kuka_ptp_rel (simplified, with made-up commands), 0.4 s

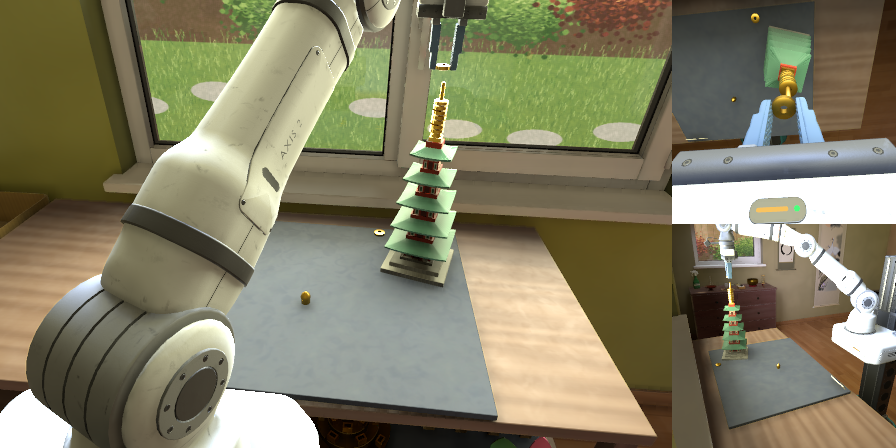R joints 24 46 37 0 97 -24, 676 -278 449, 0 0 -100, 0 -100 0, 25. Torso joints 486. Base. Camera -159 -167 600, 86 7 -51, 10 -99 2

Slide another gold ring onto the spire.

PTP_REL {A1 0.34, A2 -0.67, A3 3.01, A4 0.02, A5 -2.34, A6 -0.34}
GRIP(20.5)
